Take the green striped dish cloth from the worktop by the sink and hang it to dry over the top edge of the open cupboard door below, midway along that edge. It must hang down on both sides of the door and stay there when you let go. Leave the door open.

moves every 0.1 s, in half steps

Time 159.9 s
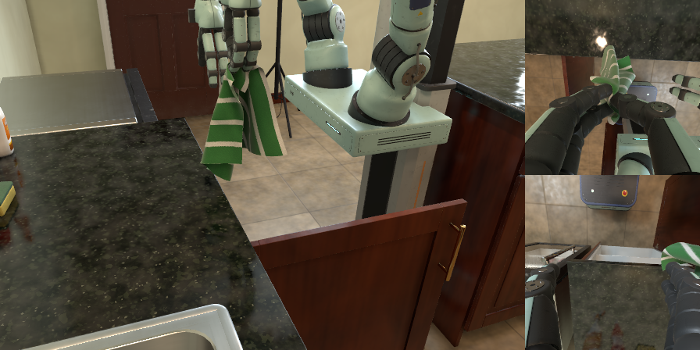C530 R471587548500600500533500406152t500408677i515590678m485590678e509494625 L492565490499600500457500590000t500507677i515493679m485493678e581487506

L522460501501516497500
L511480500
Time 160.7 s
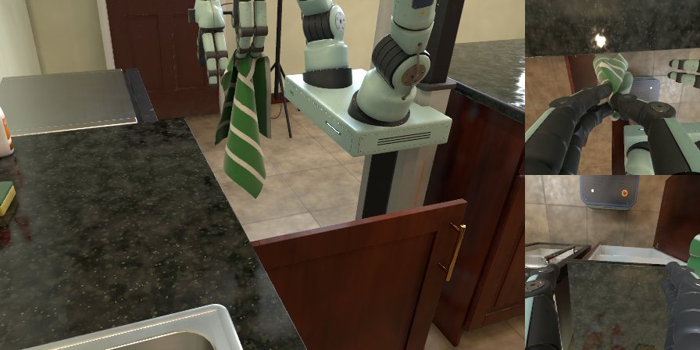C530 R471587548500600500533500406152t500408677i515590678m485590678e509494625 L496558490501600501466500594000t500507677i515493679m485493678e583486507

L527528497
L544546492
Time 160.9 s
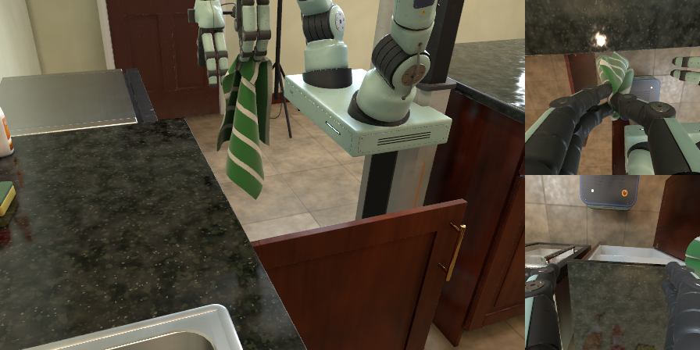C530 R471587548500600500533500406152t500408677i515590678m485590678e509494625 L499560490501600501466500594000t500507677i515493679m485493678e585485507

L558558488
L569568488
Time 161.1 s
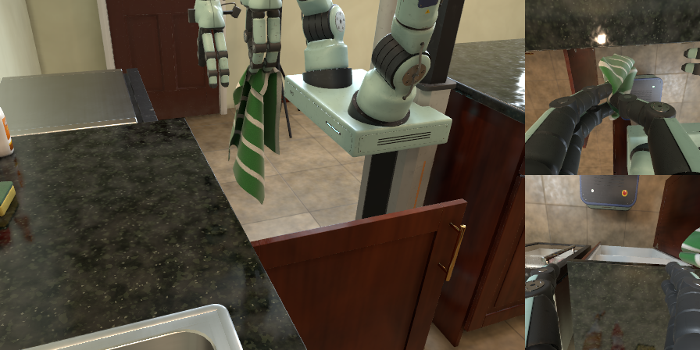C530 R471587548500600500533500406152t500408677i515590678m485590678e509494625 L505567489501600500466500594000t500507677i515493679m485493678e590485508

L573574488
L575576487498502501500
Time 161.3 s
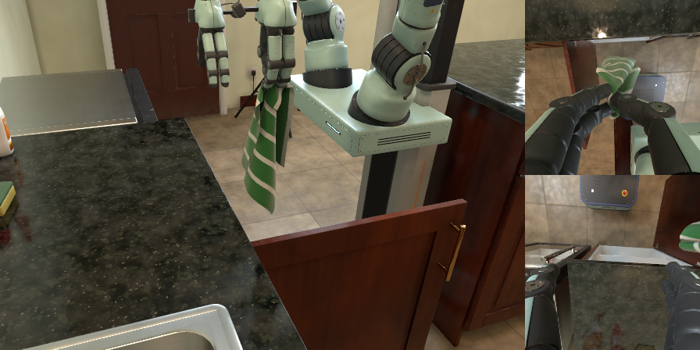C530 R471587548500600500533500406152t500408677i515590678m485590678e509494625 L512575487501600501466500594000t500507677i515493679m485493678e595484509

L575576487
L575576487
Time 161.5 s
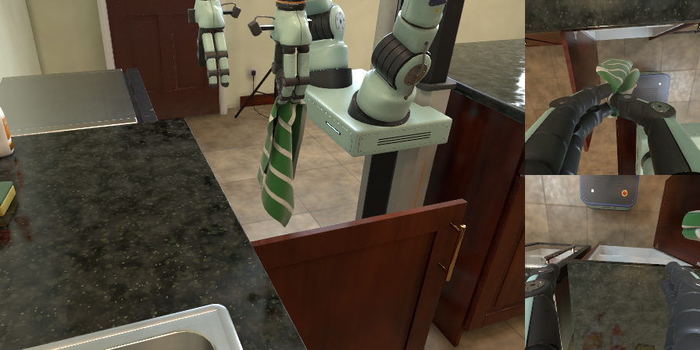C530 R471587548500600500533500406152t500408677i515590678m485590678e509494625 L520583486500600500467500594000t500507677i515493679m485493678e600484511

L574576485
L572576486
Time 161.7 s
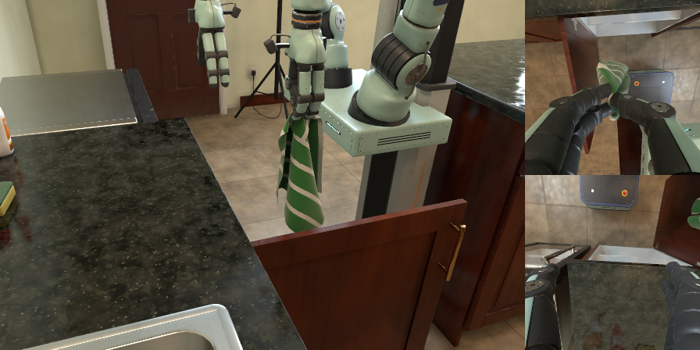C530 R471587548500600500533500406152t500408677i515590678m485590678e509494625 L528591484500600500467500594000t500507677i515493679m485493678e603483512

L574576485
L575572481
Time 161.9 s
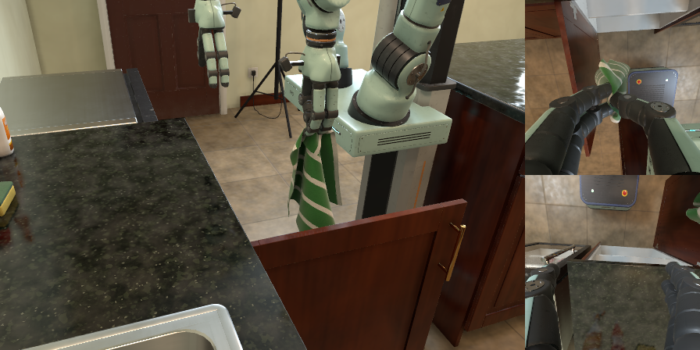C530 R471587548500600500533500406152t500408677i515590678m485590678e509494625 L536600483500600500467500594000t500507677i515493679m485493678e606483512

L573570473
L568560455503500503500
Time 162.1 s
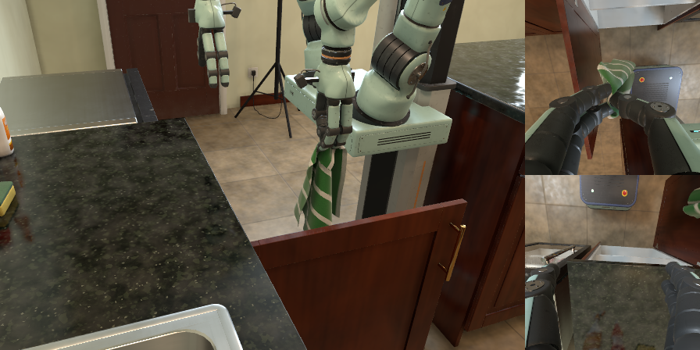C530 R471587548500600500533500406152t500408677i515590678m485590678e509494625 L544607480500600500467500594000t500507677i515493679m485493678e606484512

L559548440506500504500
L551532426508500503500
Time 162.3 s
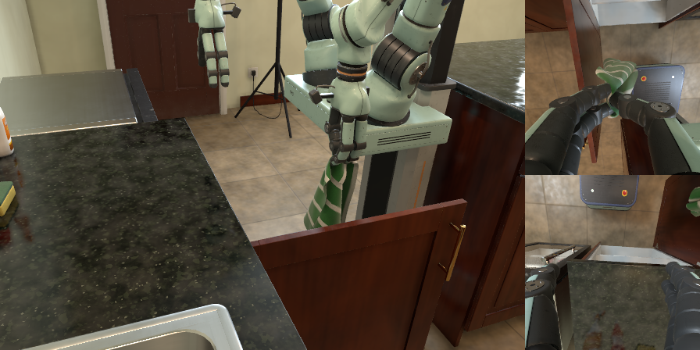C530 R471587548500600500533500406152t500408677i515590678m485590678e509494625 L550613474498600503467497594000t500507677i515493679m485493678e606484510

L542522416510500502500
L537516410510500502500
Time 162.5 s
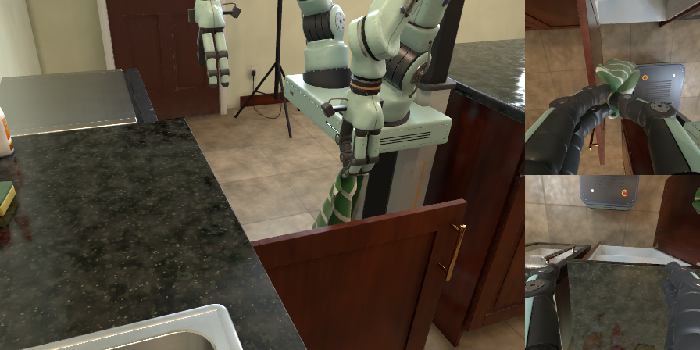C530 R471587548500600500533500406152t500408677i515590678m485590678e509494625 L555615465497600507467493594000t500507677i515492679m485493678e603485507

L535516409511500504500
L532522412511500504500
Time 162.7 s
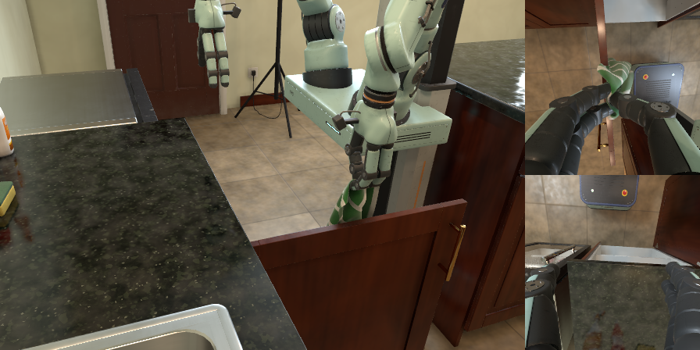C530 R471587548500600500533500406152t500408677i515590678m485590678e509494625 L559617456496599511467488594000t500507677i515492679m485493678e599488502

L529528416513500505500
L527536421513500505500e466546427
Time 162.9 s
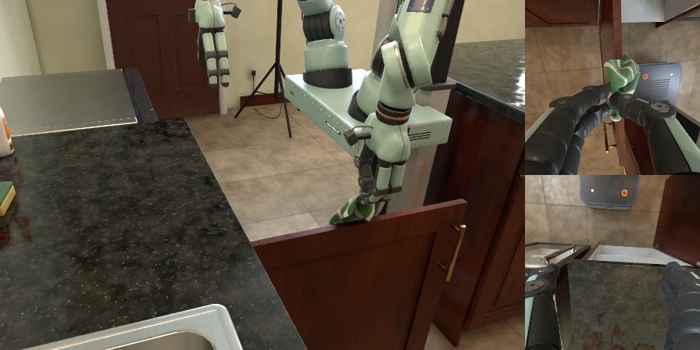C530 R471587548500600500533500406152t500408677i515590678m485590678e509494625 L562620447494599516467483593000t500507677i515492679m485493678e594491495

L527544425513500505500
L525552432516500506500
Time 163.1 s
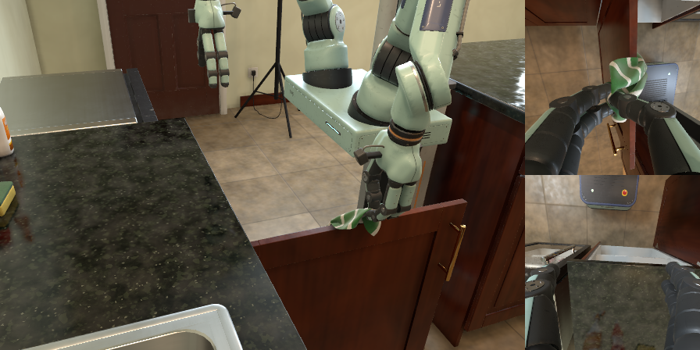C530 R471587548500600500533500406152t500408677i515590678m485590678e509494625 L564624439493597521467477592000t500507677i515492679m485493678e591497487

L521560439516500506500
L516572452516500506500
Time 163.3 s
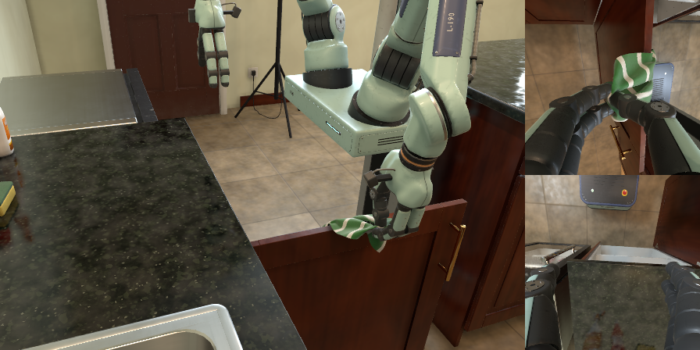C530 R471587548500600500533500406152t500408677i515590678m485590678e509494625 L567630432490596528468471590000t500507677i515492679m485493678e588505478

L512580467514500507500
L507580482511500506500
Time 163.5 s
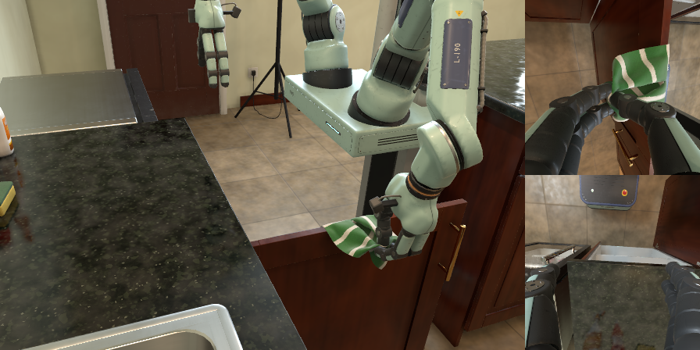C530 R471587548500600500533500406152t500408677i515590678m485590678e509494625 L568639429488593533469465588000t500507677i515492679m485493678e586513470

L504574494511500504500
L498570505508500503500
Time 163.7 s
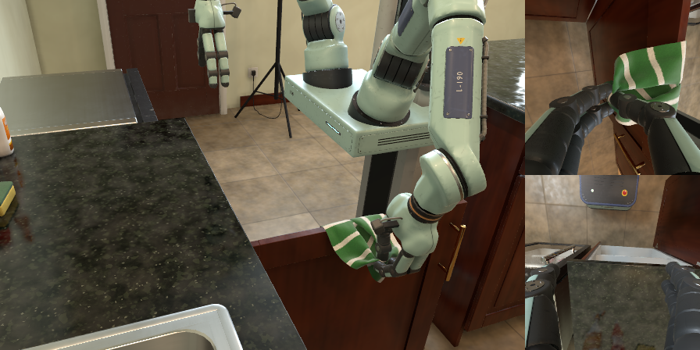C530 R471587548500600500533500406152t500408677i515590678m485590678e509494625 L568647428487592538470460586000t500507677i515492679m485493678e586520464

L497564512505500502500
L496552515
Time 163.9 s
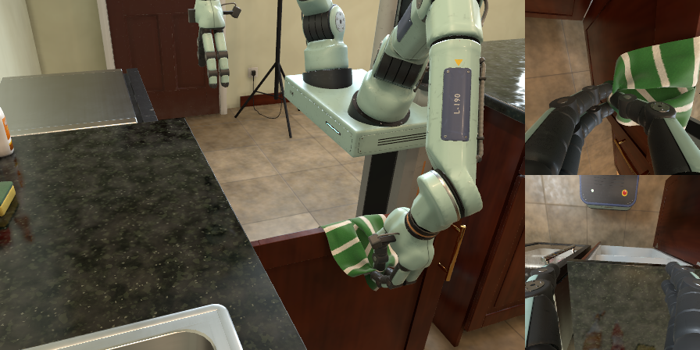C530 R471587548500600500533500406152t500408677i515590678m485590678e509494625 L568654429486591540470458585000t500507677i515492679m485493678e585526461

L495538513501498502500
L497520508
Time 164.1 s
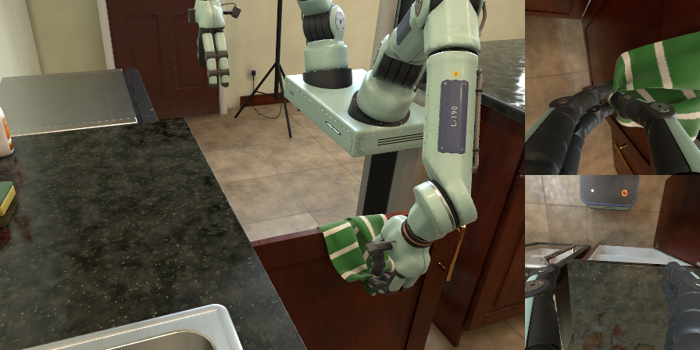C530 R471587548500600500533500406152t500408677i515590678m485590678e509494625 L567658431486590541470457585000t500507677i515492679m485493678e584528460

L499506503
hold
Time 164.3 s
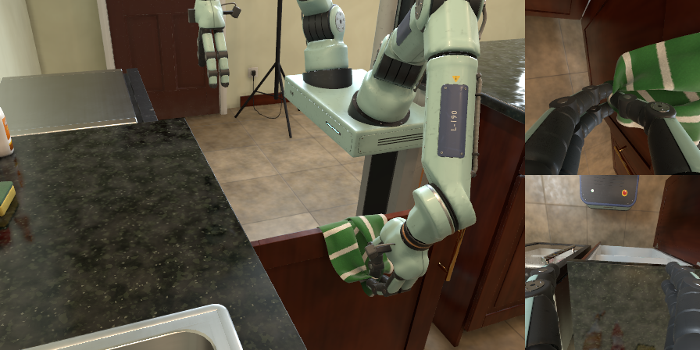C530 R471587548500600500533500406152t500408677i515590678m485590678e509494625 L567659431485590541469457585000t500507677i515492679m485493678e584528459

hold
hold
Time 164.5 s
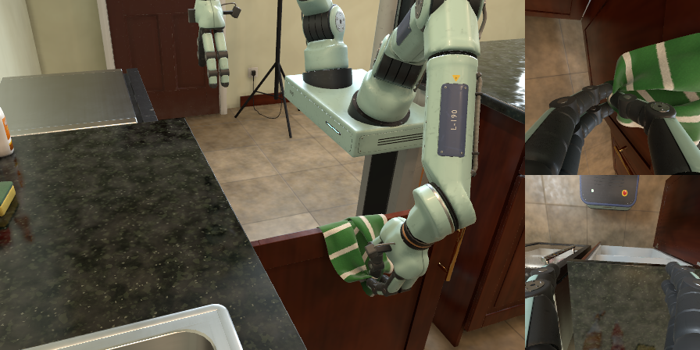C530 R471587548500600500533500406152t500408677i515590678m485590678e509495625 L567659431485590540469457585000t500507677i515492679m485493678e584528459

hold
hold
hold
hold
hold
hold
L500500500
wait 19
Lt500477487i500518491m500517492
Lt500501496i500496497m500495498
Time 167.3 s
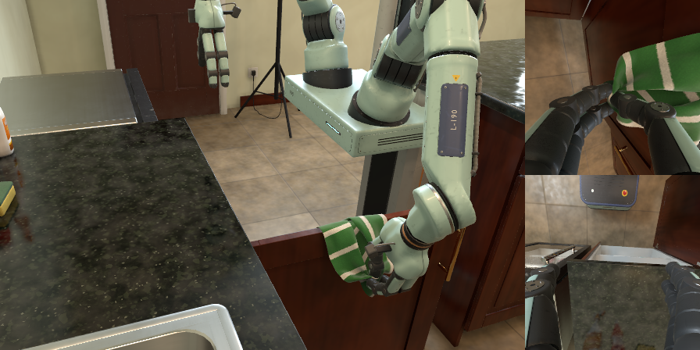C530 R471587548500600500533500406152t500408677i515590678m485590678e509495625 L567659431485590540469457585000t500508677i515492679m485493678e584528459

L501500497t500527500i500476500m500475500
Lt500543500i500458500m500457500
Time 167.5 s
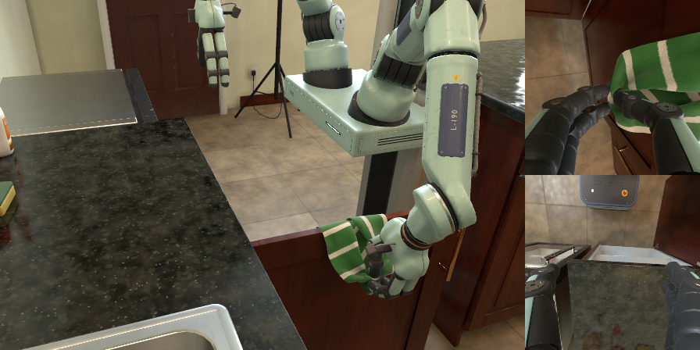C530 R471587548500600500533500406152t500408677i515590678m485590678e509495625 L567659431485590540470457585017t500520677i515481678m485481678e584528459

L500500500t500540501i500462501m500461501
Lm500477499
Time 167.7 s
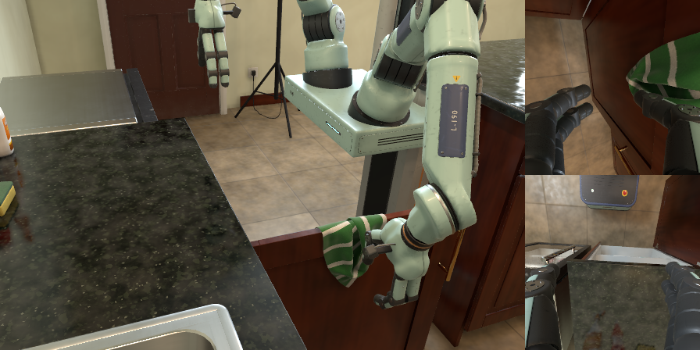C530 R471587548500600500533500406152t500408677i515590678m485590678e509495625 L567659431485590540470457585064t500544677i515458679m485458679e584529459

hold
Lm500498500
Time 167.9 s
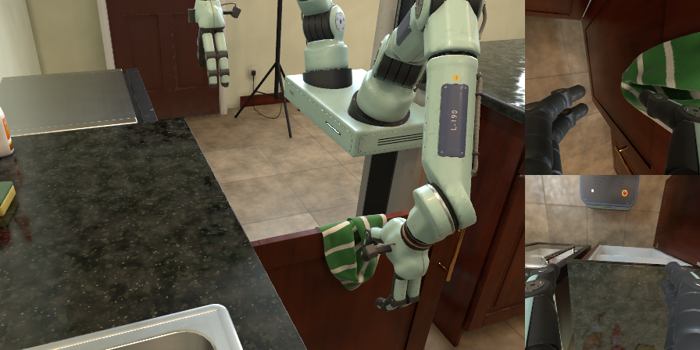C530 R471587548500600500533500406152t500408677i515590678m485590678e509495625 L567659431485590540470457585080t500552677i515450678m485450678e584528459

hold
hold
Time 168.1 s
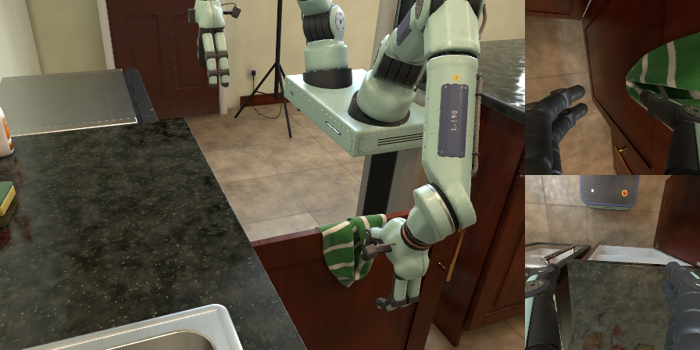C530 R471587548500600500533500406152t500408677i515590678m485590678e509495625 L567659431485590540470457585080t500552677i515449678m485449678e584528459

L503494492
L507486482495500498500
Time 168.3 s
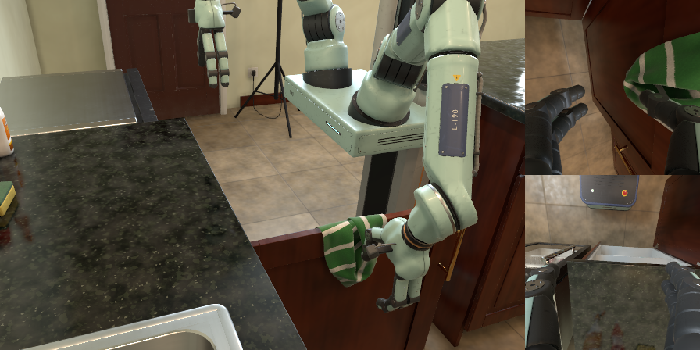C530 R471587548500600500533500406152t500408677i515590678m485590678e509495625 L567659430485590540470457585080t500552677i515449678m485450678e585528459

L511472469492500497500
L513454460488502497500
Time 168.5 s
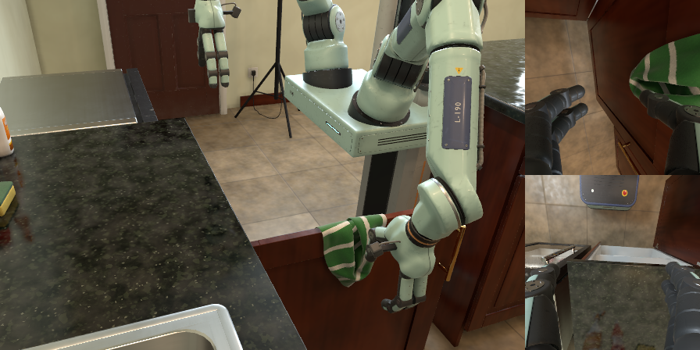C530 R471587548500600500533500406152t500408677i515590678m485590678e509495625 L569655426486592537469461587080t500552677i515449678m485450678e585527460

L515442459484502494500
L514432466479500492500
